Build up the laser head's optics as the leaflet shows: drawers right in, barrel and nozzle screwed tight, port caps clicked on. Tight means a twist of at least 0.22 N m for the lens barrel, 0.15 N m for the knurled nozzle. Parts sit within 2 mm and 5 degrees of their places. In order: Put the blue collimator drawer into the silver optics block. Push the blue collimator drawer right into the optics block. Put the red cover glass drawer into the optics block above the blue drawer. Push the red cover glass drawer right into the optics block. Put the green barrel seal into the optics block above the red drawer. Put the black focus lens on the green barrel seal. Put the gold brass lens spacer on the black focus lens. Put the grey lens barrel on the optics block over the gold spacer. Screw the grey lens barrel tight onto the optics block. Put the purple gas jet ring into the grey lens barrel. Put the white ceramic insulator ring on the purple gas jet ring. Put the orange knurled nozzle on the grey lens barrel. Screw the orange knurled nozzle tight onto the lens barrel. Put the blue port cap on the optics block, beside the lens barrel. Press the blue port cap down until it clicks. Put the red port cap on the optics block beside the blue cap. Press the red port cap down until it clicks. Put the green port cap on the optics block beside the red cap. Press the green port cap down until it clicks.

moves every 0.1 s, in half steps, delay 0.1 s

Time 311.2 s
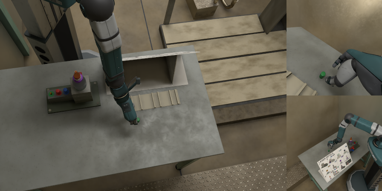C568 R511802340524597505522500403023t515520624i515573625m507544574e477667384

R514534502
R518548502500496500500
R518554502
R514546504500498500500
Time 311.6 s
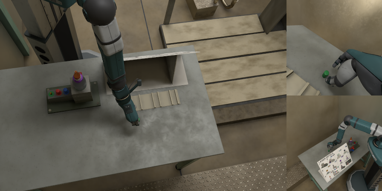C568 R514810340523597506524500403023t515520624i515573625m507544574e479677384

R508530503
R504516503
hold
hold
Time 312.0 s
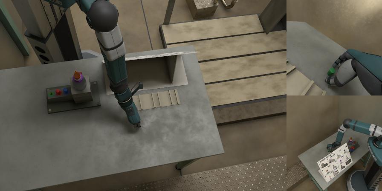C568 R516816340523597506525500403023t515520624i515573625m507544574e480681384

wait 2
Rt500511500i500489500
Rt500504500i500496500
Rt500504500i500496500
Rt500504500i500495500
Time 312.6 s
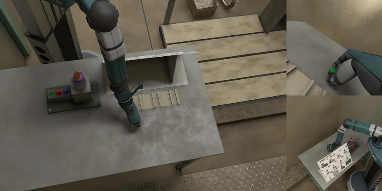C568 R516816340523597506525500403015t515526624i515568625m507544574e480681384

hold
Rt500504500
Rt500504499i501495499
Rt500501500i500499500
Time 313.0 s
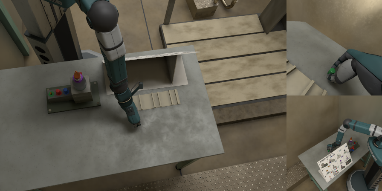C568 R516816340523597506525500403008t515530624i515562626m507544574e480681384

hold
Rt500501500
hold
hold
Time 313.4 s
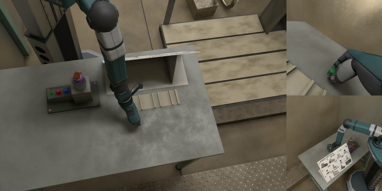C568 R516816340523597506525500403008t515531625i515563626m507544574e480681384

Rt500504499i501495499
Rt500507498i501491497m500500498
Rt501510498i502489497m500500497
Rm500500497
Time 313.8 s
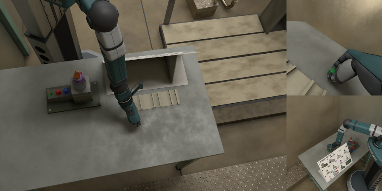C568 R516816340523597506525500403006t515531624i516560625m507544573e480681384

Ri501492498m500500497
Rt501509497m500500497
Ri501491497m500500497
hold
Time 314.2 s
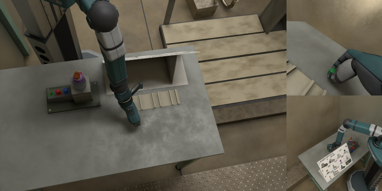C568 R516816340523597506525500403005t515532624i515560625m507544569e480681384

Rm500500497
R498492498
R494476497
R477462493500504500500m500500497
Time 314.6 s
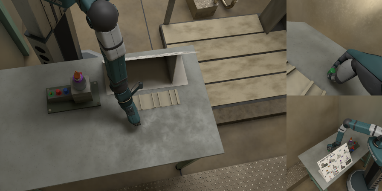C568 R515813340523597506525500403006t515532624i516560625m507544566e479679384

R454454484500510500500
R427456474500516500500
R404462465500520500500m500501498
R388468462500524500500
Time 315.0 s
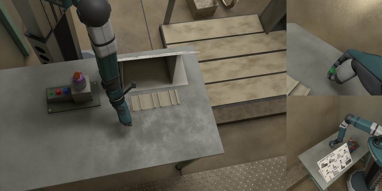C568 R497803334524597502512500401006t515532624i516560625m507545563e471669381

R382472462500526500500
R378474465500526500500
R375476469500526500500
R374476477502526500500
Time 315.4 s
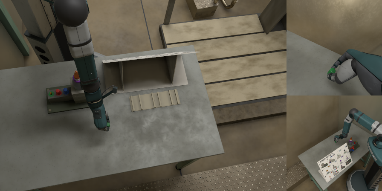C568 R471798327525597498491500400006t515532624i516560625m507545562e455663376

R373474485502526500500
R371474498500526502500
R371476513500526502500
R377476531500526500500
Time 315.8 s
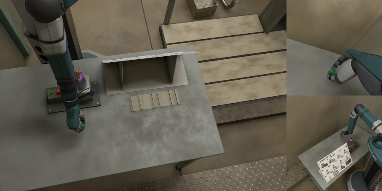C568 R444792327523597493472500404006t515532624i516560625m507545562e438656376

R384476551500526500500
R393478570500524500500
R407482588500522502500
R426486597500520500500
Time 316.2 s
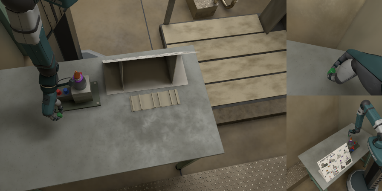C568 R423787344522597489455500411006t515532624i516560625m507545562e423650379

R444492599500520500500
R459502593502516500500
R471510579502512500500
R482518556500508500500
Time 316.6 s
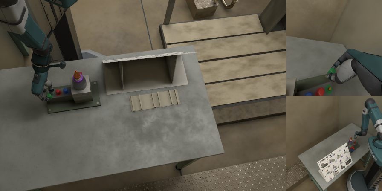C568 R416788361521597487446500416006t515532624i516560625m507545562e414650380

R491522533500504502500
R496518516
R497510506
hold
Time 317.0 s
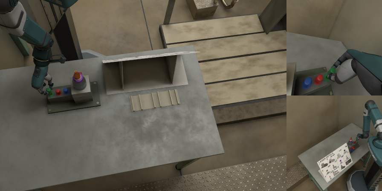C568 R414791365520597486444500417006t515532624i516560625m507545562e412655379

hold
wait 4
R500502500
R500506500
R500508500
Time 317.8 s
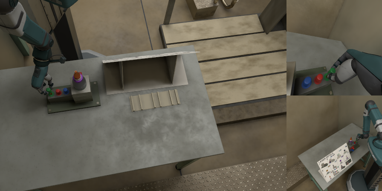C568 R414792365520597486444500417006t515532624i516560625m507545562e411656379

R502508500
R502510500
R500510500
R500510500
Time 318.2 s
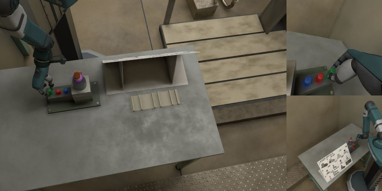C568 R415794365520597486444500417006t515532624i516560625m507545562e411658378

R500510500
R500510500
R500512502
R500510502
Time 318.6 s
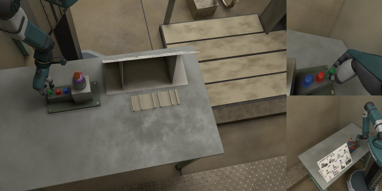C568 R415796365520597486444500417006t515532624i516560625m507545562e411661377

Rt502509498i501492498
R500500500
hold
hold
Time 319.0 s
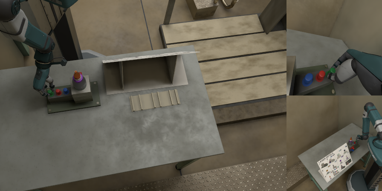C568 R414797365520597486444500417006t516532624i515561626m507545562e411661377

Rt501504499i501495499
Rt499500500i500499500
Rt500498500i500502500
Rt500496500i500504500
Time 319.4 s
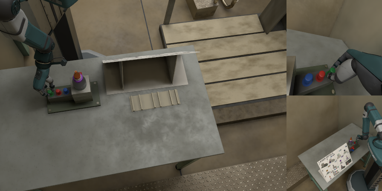C568 R414797365520597486444500417007t516531624i515562626m507545562e411661377

Rt500493500i500508499m500500502
Rm500497504
Rt499497500i499504500m500499506
Ri500501500m499500506
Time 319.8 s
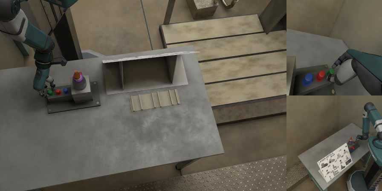C568 R414797365520597486444500417017t516525624i515569625m507543565e411661377

R500492500497508495500m499500506
R499476504490520486500i500499500m500500502
R499472506483530479500m500500502
R497480506477536475500m500500502
